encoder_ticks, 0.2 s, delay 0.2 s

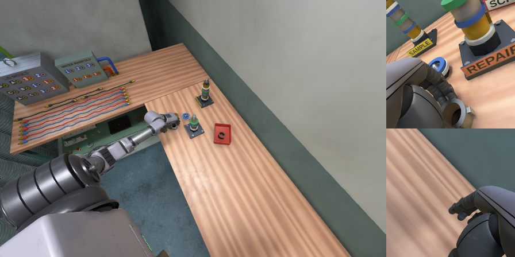R joints -44 44 119 11 -36 35, 291 -413 102, 0 0 -100, 100 0 0, 96, tips 15 -12 123, 26 105 124, 5 106 125, -16 106 122, -40 102 103. L joints -9 32 85 36 -38 -5, 423 485 23, 3 0 -100, -100 0 -3, 35, tips 14 -21 124, 23 -71 125, 5 -70 125, -11 -40 59, -27 -37 54. Torso joints 635. Base. Head 48 62. Camera 203 47 879, 31 34 -89, 74 -67 0
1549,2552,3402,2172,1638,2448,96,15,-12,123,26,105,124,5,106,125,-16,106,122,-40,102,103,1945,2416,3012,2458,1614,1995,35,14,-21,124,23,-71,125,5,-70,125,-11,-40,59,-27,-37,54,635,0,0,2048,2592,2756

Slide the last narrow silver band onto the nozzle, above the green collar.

1549,2552,3402,2173,1637,2447,96,15,-12,123,26,105,124,5,106,125,-16,106,122,-40,102,103,1901,2480,3131,2442,1562,2100,20,20,-61,109,21,-49,118,5,-50,117,-11,-41,57,-27,-38,52,635,0,0,2048,2590,2757
